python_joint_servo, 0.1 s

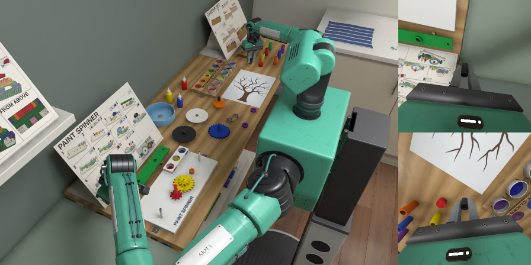R joints 83 82 -93 56 -85 81 -158, 474 -818 55, 0 0 -100, 74 67 0, 17. L joints 70 70 -64 121 71 -84 49, 555 357 156, 39 0 -92, -1 100 0, 17. Torso joints 682. Base. Camera 5 812 1050, 32 -66 -68, -90 -44 0
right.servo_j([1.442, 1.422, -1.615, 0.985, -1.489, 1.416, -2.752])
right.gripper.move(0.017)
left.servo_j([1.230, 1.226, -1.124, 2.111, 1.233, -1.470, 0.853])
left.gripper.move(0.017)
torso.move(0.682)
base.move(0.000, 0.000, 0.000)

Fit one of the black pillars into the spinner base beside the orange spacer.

right.servo_j([1.516, 1.462, -1.562, 1.084, -1.552, 1.526, -2.698])
right.gripper.move(0.000)
left.gripper.move(0.000)
